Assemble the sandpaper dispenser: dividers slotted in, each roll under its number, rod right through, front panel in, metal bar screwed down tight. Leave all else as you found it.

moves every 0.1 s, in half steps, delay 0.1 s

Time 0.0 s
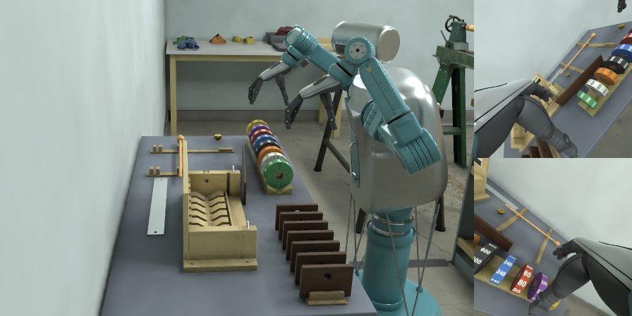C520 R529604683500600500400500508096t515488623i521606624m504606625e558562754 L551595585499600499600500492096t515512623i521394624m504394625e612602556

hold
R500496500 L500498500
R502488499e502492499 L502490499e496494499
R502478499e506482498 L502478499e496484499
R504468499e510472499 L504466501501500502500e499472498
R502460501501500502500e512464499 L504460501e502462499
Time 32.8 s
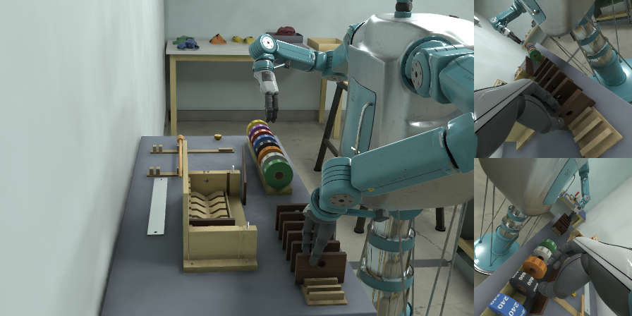C520 R527607648500600500510500401040t515519624i524574625m506574625e584575697 L540632482486599498510500401008t515466624i524443626m506443625e601548432

Lt502484494i498508497m500508496
Lt502485495
Li499509497
Lm499508497
L500498500
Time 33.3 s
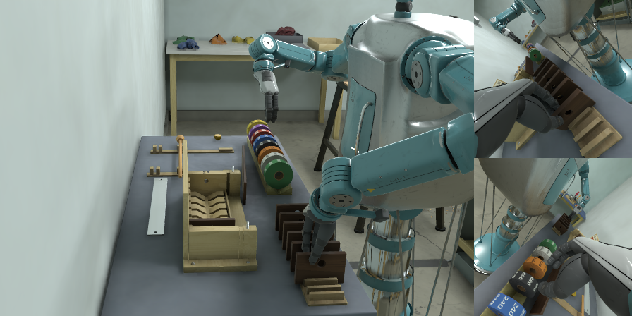C520 R527607648500600500510500401040t515519624i524574625m506574625e584575697 L540632482486599498510500401007t515465624i524443625m507443625e601548432

L500482500
L500460500
L500438500
L498424501
L495416504
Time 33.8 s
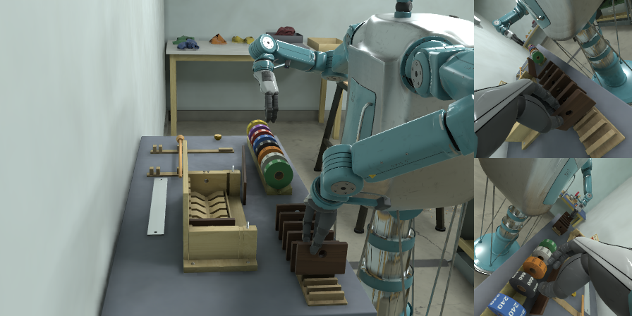C520 R527607648500600500510500401040t515519624i524574625m506574625e584575697 L540622482486599498510500401007t515465624i525444625m506443625e600534433

L491420507
L483448513
L476478519
L473494522
L473496522e493572490
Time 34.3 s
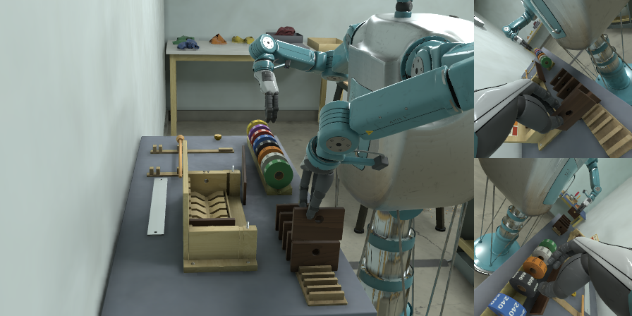C520 R527607648500600500510500401040t515519624i524574625m506574625e584575697 L536609485486599498510500400007t515465624i525444625m506443625e599531433

L476494519502500499500e508626491
L471496521e505676503
L457498533e468682526
L446502543e436642539
L436502552
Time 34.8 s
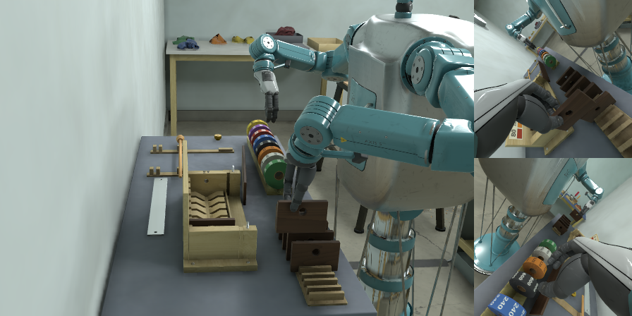C520 R527607648500600500510500401040t515519624i524574625m506574625e584575697 L527608492486599499510501401007t515465624i525444625m506443625e593570437

L428502560
L421500564
L417500567
L417500567499500502500
L419500567
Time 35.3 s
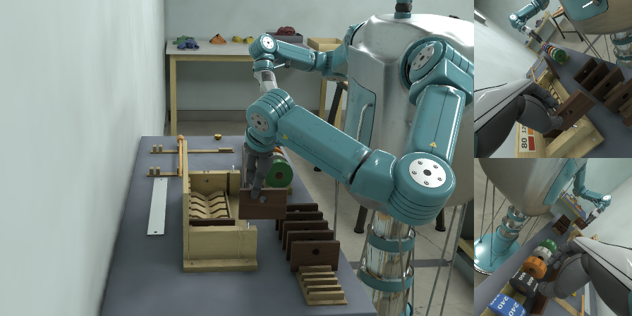C520 R527607648500600500510500401040t515519624i524574625m506574625e584575697 L507608508487599499510500401007t515465624i525444625m506443625e567584452

L420504562
L424514555
L435522542
L456528521
L476526505
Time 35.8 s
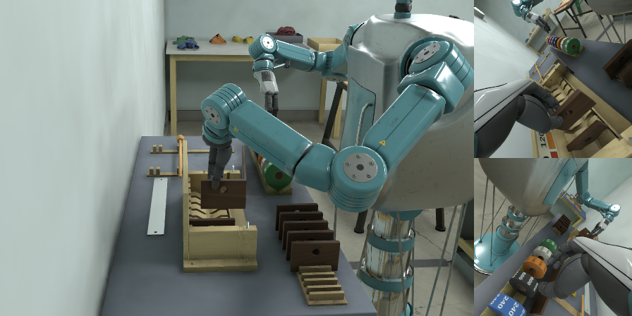C520 R527607648500600500510500401040t515519624i524574625m506574625e584575697 L488611522487599498510500401007t515465624i525444625m506443625e552585467

L491514498
hold
hold
hold
L493502498504498499500
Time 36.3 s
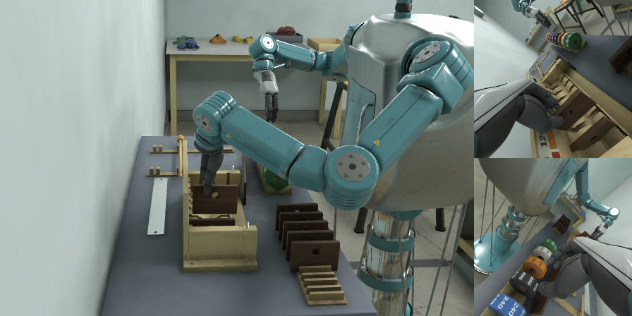C520 R527607648500600500510500401040t515519624i524574625m506574625e584575697 L486614522486599498510500401007t515465624i525444625m506443625e552586467

L489504497506498498500
L491506498506498498500
L494510500
L496512499
L498512499
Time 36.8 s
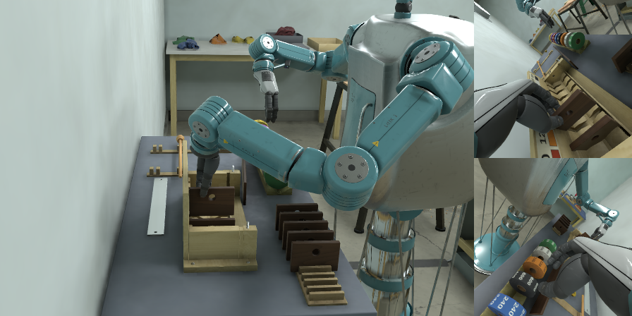C520 R527607648500600500510500401040t515519624i524574625m506574625e584575697 L484616522487599502512503401007t515465624i525444625m506443625e551587468

L500508500
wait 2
L499506498
hold
L499510498
L499516498
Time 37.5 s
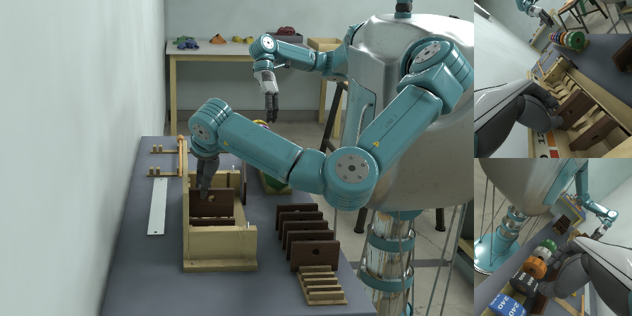C520 R527607648500600500510500401040t515519624i524574625m506574625e584575697 L484617522487599502512504401007t515465624i525444625m506443625e552587468

L499518498
hold
hold
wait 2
Lt500492498i499505499m500504499
Lt501500500i500501500m500501500
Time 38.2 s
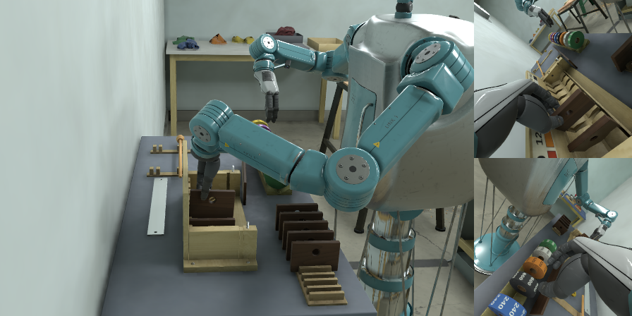C520 R527607648500600500510500401040t515519624i524574625m506574625e584575697 L484617522487599502512504401007t516465624i525443626m506443625e552587468

Lt500501500i500499500m500499500
Lt500501500i500498500m500498500
Lt499501500i500497500m500497500
Lt500502500i500497500m500497500
Lt499507500i500492500m500492500
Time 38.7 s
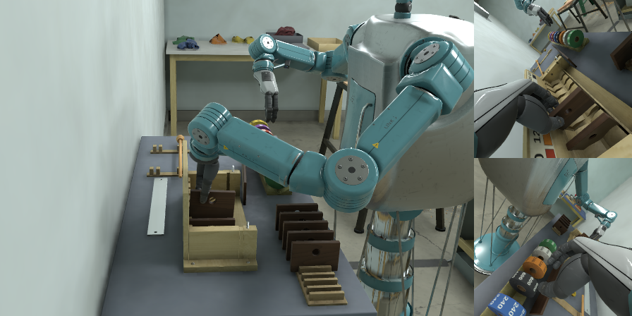C520 R527607648500600500510500401040t515519624i524574625m506574625e584575697 L484619522487599502512503401012t516468624i525440626m506440625e552587468

Lt500506500i499493500
Lt500504500m500495500
Lt500501500
hold
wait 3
L500484500
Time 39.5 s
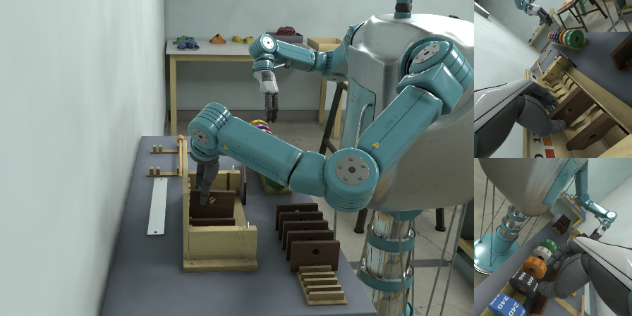C520 R527607648500600500510500401040t515519624i524574625m506574625e584575697 L484619522487599502512503401025t515473624i524433626m507434625e552587468

L499468498
L499464496497500497500
L499470496492500494500
L499482496488500493500
L498492494487500491500
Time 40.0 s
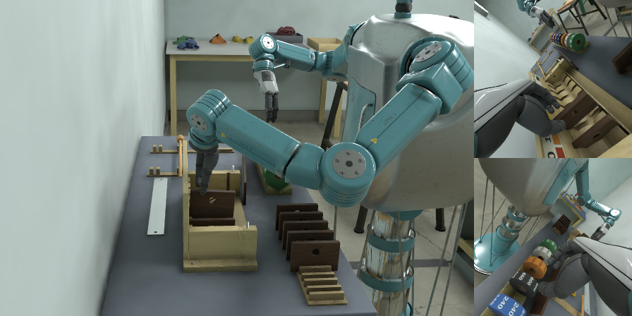C520 R527607648500600500510500401040t515519624i524574625m506574625e584575697 L483612521489599498512499401025t515473624i524433626m507434625e548583469

L498498492487500489500
L498496492485500490500
L498498492485500490500
L498500492485500490500
L498504494487500491500
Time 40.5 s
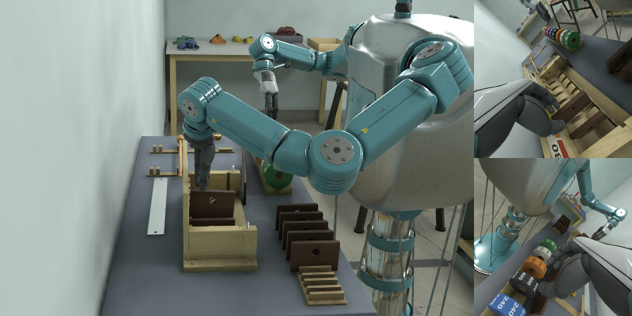C520 R527607648500600500510500401040t515519624i524574625m506574625e584575697 L483611519499599485511485402025t515473624i524433626m507434625e543579472

L499508496492500494500
L499514496496500499500
L499520498
L499524498499500502500i500499500
L498530499
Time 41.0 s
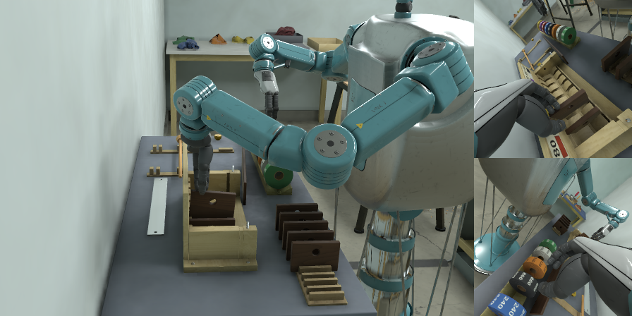C520 R527607648500600500510500401040t515519624i524574625m506574625e584575697 L483613518501598480511480403022t515473624i524436625m506436624e543579473

L497534497499500502500i500496501m500496503
L497536497499502502500m500494503
L496538495i501494502m500492504
L495538495499500502500i501493502m500491504
L495538495m500490504
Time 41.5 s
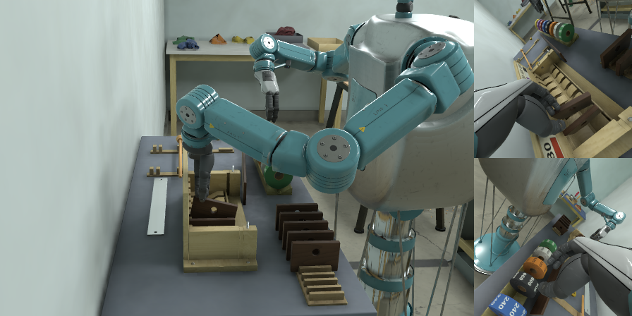C520 R527607648500600500510500401040t515519624i524574625m506574625e584575697 L483618518499598480510480402021t515473625i524437625m506438623e544581473

L498538494496500501500i501493501m500490504
L500534494i501493501
L503526495498500499500i501492502m501492503
Li501492502
Li501492502m501493503
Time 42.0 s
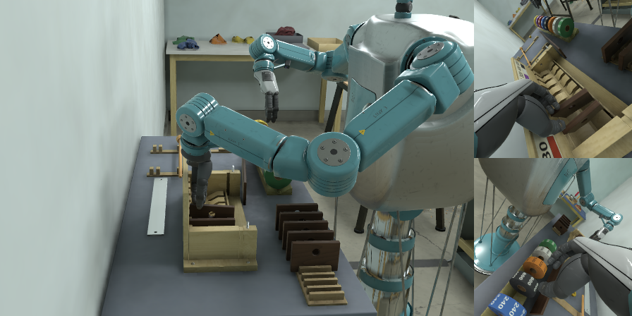C520 R527607648500600500510500401040t515519624i524574625m506574625e584575697 L482621518496598480511480403024t515473624i523435625m506433625e545582473

Li501492502
L505514496i502492502
L506508498496500501500
L504502501497502503500i502492502
L503496503499502502500m500497501
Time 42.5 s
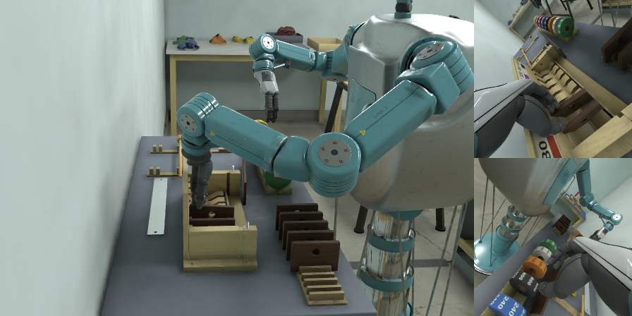C520 R527607648500600500510500401040t515519624i524574625m506574625e584575697 L482620517495598479511480403027t515473624i524431626m507431627e545582472

L503494503499500502500i499503499
L501494502i499506498m500500499
L500498500i499506499m500504498
Lm500505498
hold
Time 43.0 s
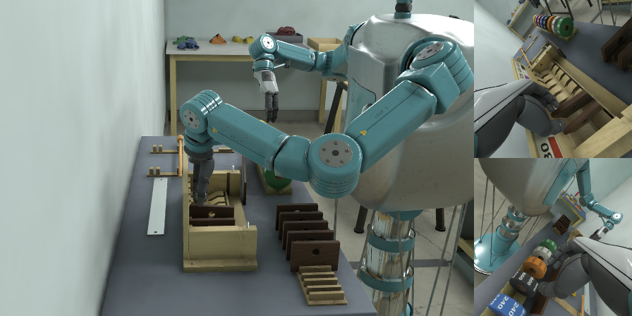C520 R527607648500600500510500401040t515519624i524574625m506574625e584575697 L482619518494597478511479403027t515473624i524433626m507431626e545582472

hold
L504492501504500499500
L511484501506500498500
L521490502512500497500
L529504506515500496500
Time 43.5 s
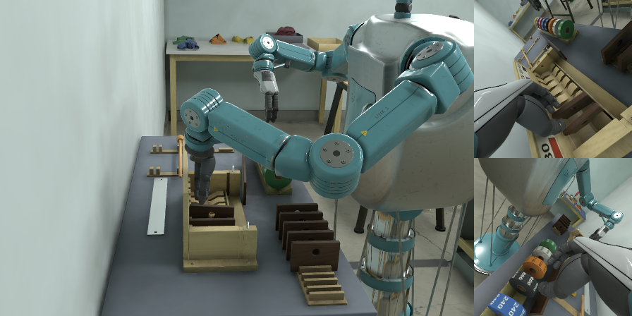C520 R527607648500600500510500401040t515519624i524574625m506574625e584575697 L484617518494598481511482402025t515473624i524433626m507433626e547582470

L533512505517500495500
L533512505517500495500
L533512505517498495500
L529514506517498493500
L518522503
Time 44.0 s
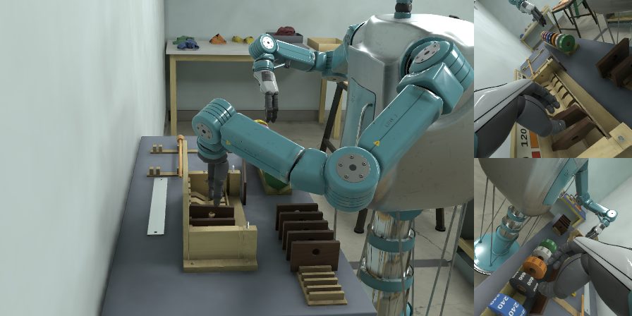C520 R527607648500600500510500401040t515519624i524574625m506574625e584575697 L493620520499600497511497401025t515473624i524433626m507433626e554588466

L507528502504500499500
L501524504
L498516509
L499508511
L499502513
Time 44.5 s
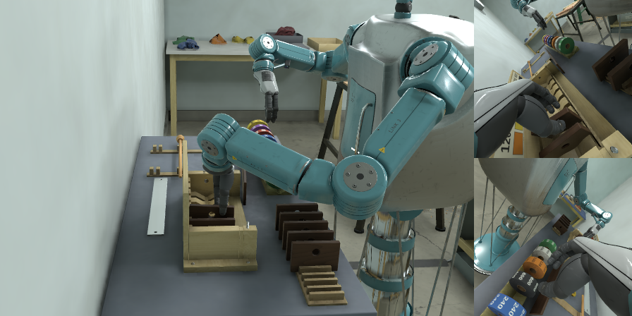C520 R527607648500600500510500401040t515519624i524574625m506574625e584575697 L494625522500600500511500401025t515473624i524433626m507433626e556590467

L498500513
L498498513
hold
L501500502
hold
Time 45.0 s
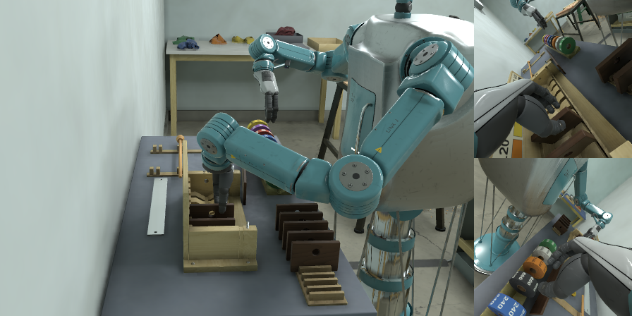C520 R527607648500600500510500401040t515519624i524574625m506574625e584575697 L494625525500600500511500401025t515473624i524433626m507433626e555590468

hold
L500494494
L501486489
L501476489
L501474496
L500482500
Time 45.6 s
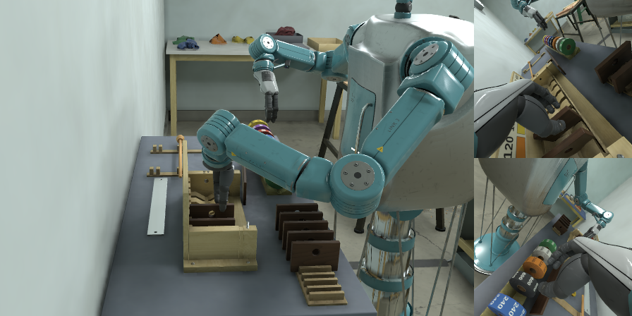C520 R527607648500600500510500401040t515519624i524574625m506574625e584575697 L494622523500600500511500401025t515473624i524433626m507433626e555589467

hold
hold
hold
L491500496494502502500
L481498493489502505500
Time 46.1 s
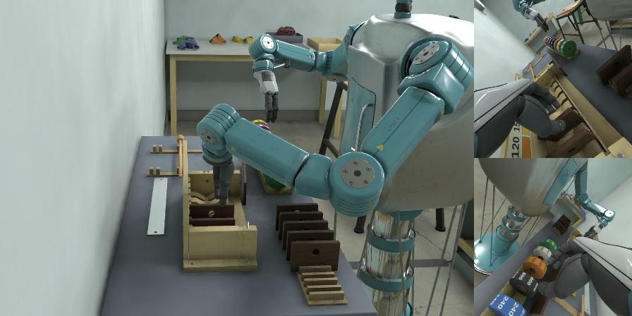C520 R527607648500600500510500401040t515519624i524574625m506574625e584575697 L494620523500600499511499401025t515473624i524433626m507433626e554588467

L474496491486500508500
L474496489484500509500
L474496489482502509500
L471498487484502509500
L474502489486500508500
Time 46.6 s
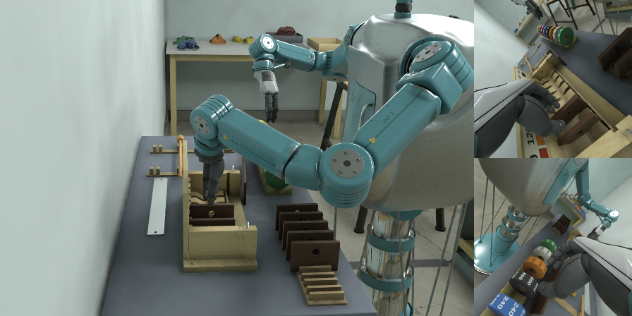C520 R527607648500600500510500401040t515519624i524574625m506574625e584575697 L486619519492598484510485402025t515473624i524433626m507433626e549584469

L479504492486500508500
L488512495
L495518497497502503500
L499526496499502504500i500499500
L500532494499500504500
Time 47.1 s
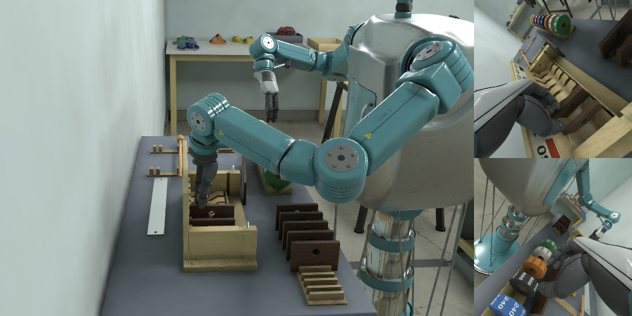C520 R527607648500600500510500401040t515519624i524574625m506574625e584575697 L483621518487597479510480403023t515473624i524437625m507433626e548584470

L500536492499500502500i500496501
L503540489497500503500i500494502
L509542487i501493502
L510544485496500501500i502490503
L508534485i502488504
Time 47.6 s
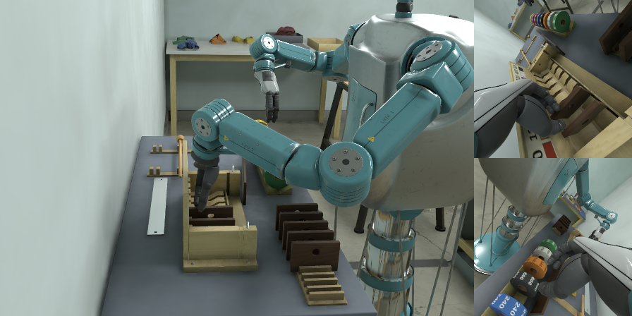C520 R527607649500600500510500401040t515519624i524574625m506574625e584575697 L483623519482596481511482402020t515473624i522441622m506435625e550586469

L508520485i503486505
L507508488i503485505
L509502493i504486504
L508504498
Li503489502
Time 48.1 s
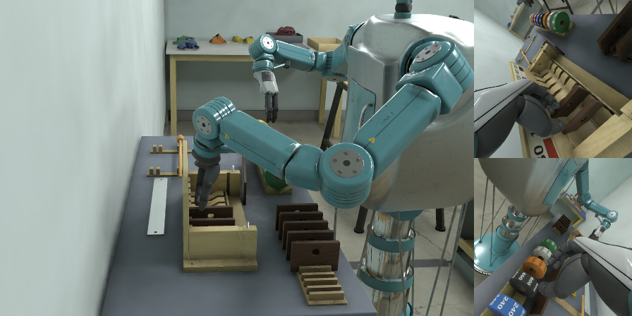C520 R527607648500600500510500401040t515519624i524574625m506574625e584575697 L483621518483596479511481403025t515473624i524432626m507434625e550585468

Li503491501
L502510499498500499500i502492501
Li502493500
Li501494500
L511508501499500496500
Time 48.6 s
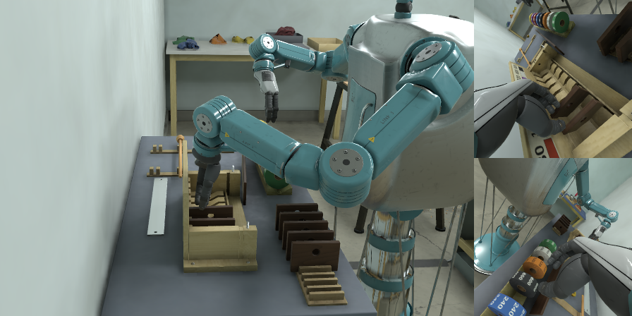C520 R527607648500600500510500401040t515519624i524574625m506574625e584575697 L483621518483596478511480403026t515473624i525431626m507434625e550585469

L525502501498500494500i501495501
L536498502500500494500
L536500502500498494500i500499500
L526506503500498494500i499505499
L513514501499500498500i498507499
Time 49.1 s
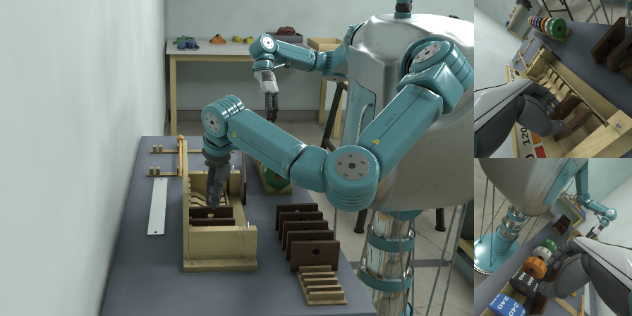C520 R527607648500600500510500401040t515519624i524574625m506574625e584575697 L491622518488597478511479403028t515473624i525428626m507434625e553586466

L504518499i499507499
L503522497499502502500i499506499
L502528493i499505499
L501532489499500502500i500505499
L501524487m500497502
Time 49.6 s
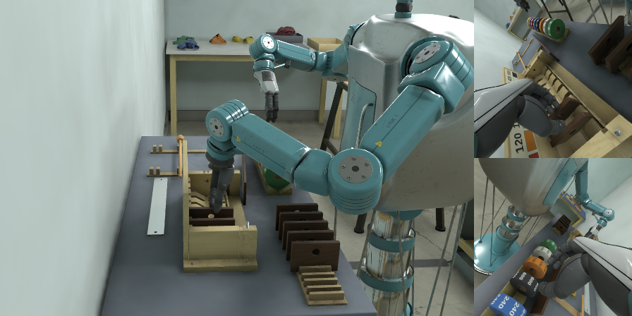C520 R527607648500600500510500401040t515519624i524574625m506574625e584575697 L491624520485597480510481402023t515473624i524433625m506437623e554588466

L499510488496500501500m500496503
L499500490494500502500m500495503
L498492492i499505500m500495502
L498490494i499507499
hold
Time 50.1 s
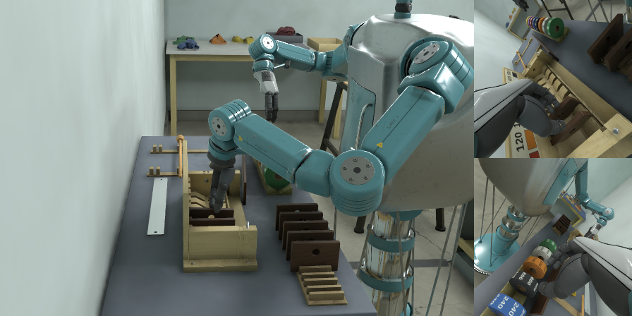C520 R527607648500600500510500401040t515519624i524574625m506574625e584575697 L491623519484596478511480403027t515473624i524431626m507432626e554587465

Li499509498m500501499
Li500500499m500502499
Li500497501
Li500495501
hold
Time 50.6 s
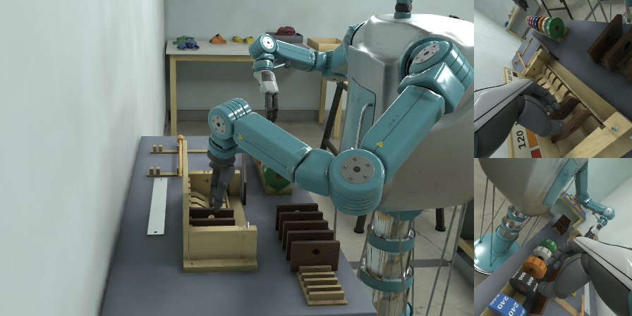C520 R527607648500600500510500401040t515519624i524574625m506574625e584575697 L491622518484596477511479403024t515473624i523435625m507433625e554587465

L489498499
L472496498501500496500
L459496495502500493500
L457500494500500494500
L468506497
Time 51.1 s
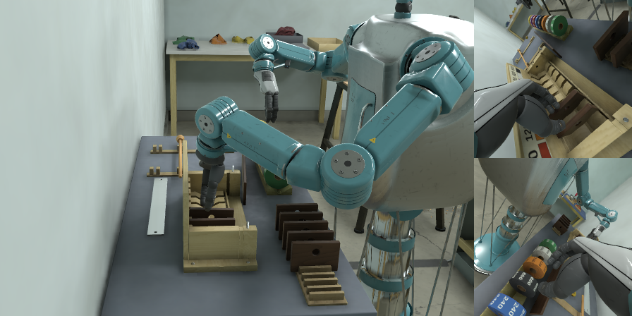C520 R527607648500600500510500401040t515519624i524574625m506574625e584575697 L484622518488597478510479403025t515473624i523433625m507433625e549585469

L485514498
L497520497499500504500
L501528496500500506500
L504532493497500505500i501498501
L508534491497500503500i501496501
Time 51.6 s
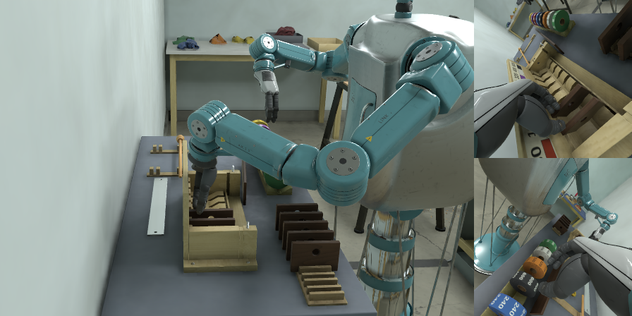C520 R527607648500600500510500401040t515519624i524574625m506574625e584575697 L482625518484596479510481402023t515473624i523437624m507433625e549586470

L510524491
L508508491i502494502
L507496494i502493503
L504486499i502494503
L502484501i502495502
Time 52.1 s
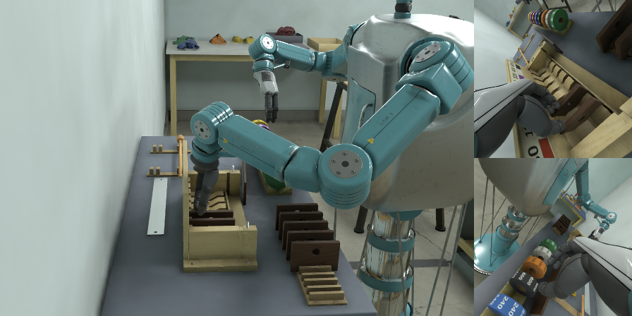C520 R527607648500600500510500401040t515519624i524574625m506574625e584575697 L483624517484596478511480403026t515473624i524432626m507433625e550586469

Li500500499
Li499503499
Li499503499
hold
L502496499
L504484499
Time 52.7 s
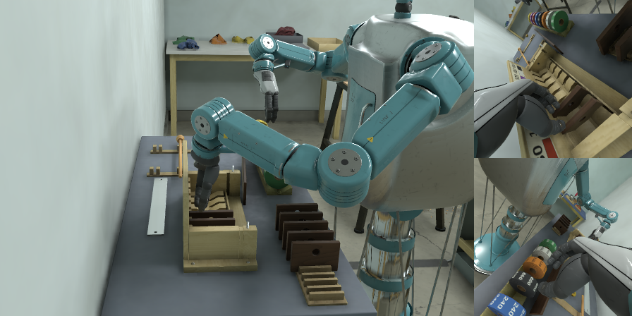C520 R527607648500600500510500401040t515519624i524574625m506574625e584575697 L483622518484596478510479403025t515473624i524433626m507433625e550585469

L513472494502500501500
L538478481504500501500
L568492468508500498500
L585498461510500497500
L592500459510500497500
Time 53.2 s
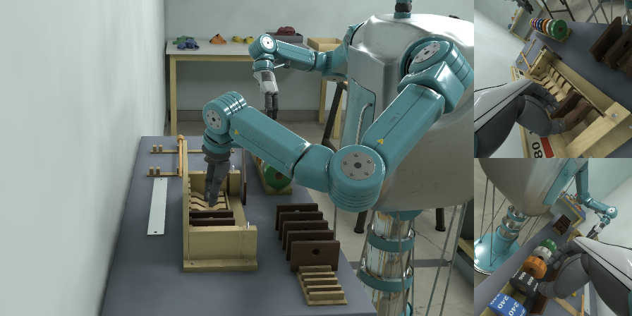C520 R527607648500600500510500401040t515519624i524574625m506574625e584575697 L493618513484597482511483402025t515473624i524433626m507433625e560585459

L592500457510500497500
L592500457512500497500
L592500457512500497500
L592500457510500497500
L592502457510500497500e601420440
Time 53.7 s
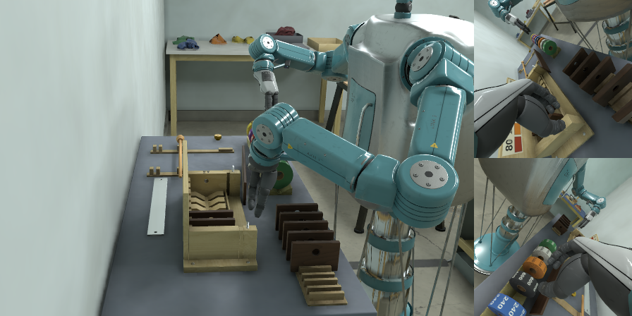C520 R527607648500600500510500401040t515519624i524574625m506574625e584575697 L518618502485598491510492401025t515473624i524433626m507433625e585578442

L590504458510500497500e594386444
L579518463510500497500
L563532472508500498500
L535538484
L512534492
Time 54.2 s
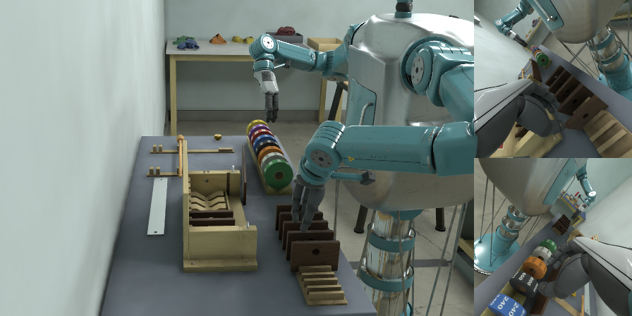C520 R527607648500600500510500401040t515519624i524574625m506574625e584575697 L538622493486599498510500401025t515473624i524433626m507433625e601552433

L503520497
hold
L500502500
hold
hold
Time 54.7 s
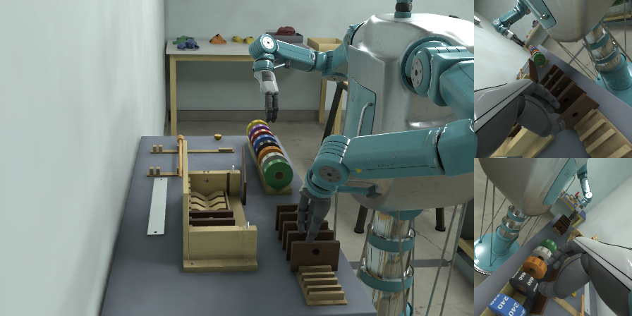C520 R527607648500600500510500401040t515519624i524574625m506574625e584575697 L539626493486599499510500401025t515473624i524433626m507433625e601554433

L500512500
L498526501500502500500
L498530501
L498524501
L500514500
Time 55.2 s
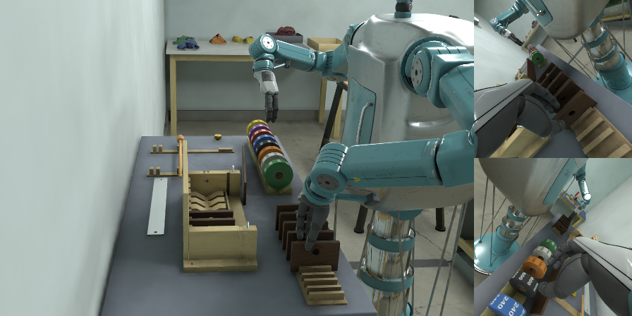C520 R527607648500600500510500401040t515519624i524574625m506574625e584575697 L539631493486599499509500400025t515473624i524433626m507433625e601560434

hold
hold
hold
Lt500495500i500506500m500505500
hold
Lt500495500i500507500m500505500
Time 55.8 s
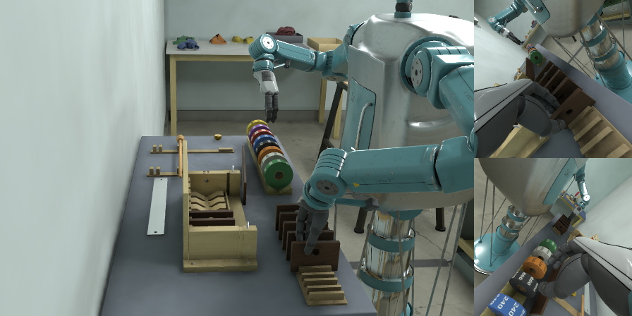C520 R527607648500600500510500401040t515519624i524574625m506574625e584575697 L539632493486599499509500400018t515470625i524437626m507437625e601561434

Lt500495500i500507500m500505500
Lt500496500i500507500m500505500
Lt500495500i500507499m500505500
Lt500500499i499502499m500505500
Lt500500499i499501499m500505500
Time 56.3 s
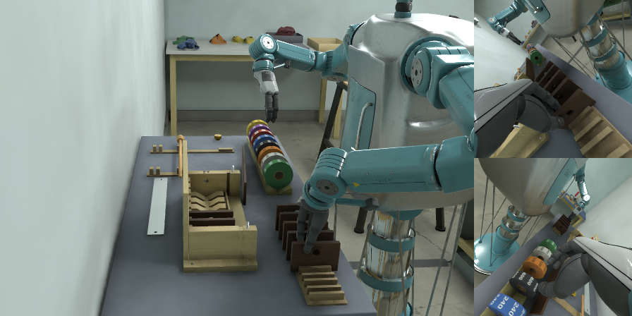C520 R527607648500600500510500401040t515519624i524574625m506574625e584575697 L539632493486599499509500400009t515467625i525444626m507443626e601560434

Lt500493498i499505499m500501499
Lt501486497i499507498m499502498
Lt501480495i498510497m499505497
Lt501481494m499507496
Li497511496
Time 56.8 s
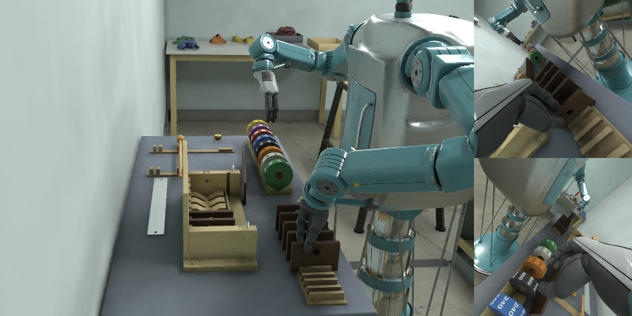C520 R527607648500600500510500401040t515519624i524574625m506574625e584575697 L539632493486599499509500400007t515465625i524444626m506443625e601560434

Lt501483494
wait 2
L500482500
L500460500
L500438500
L498424501
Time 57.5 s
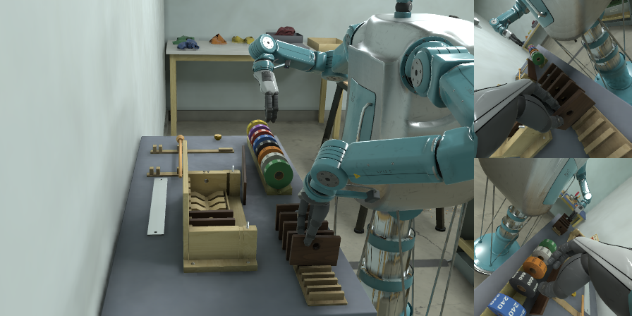C520 R527607648500600500510500401040t515519624i524574625m506574625e584575697 L539625493486599499510500400007t515465625i524444626m506443625e601553433

L495416504
L490420509
L476446519
L461474530e475630513
L450490535
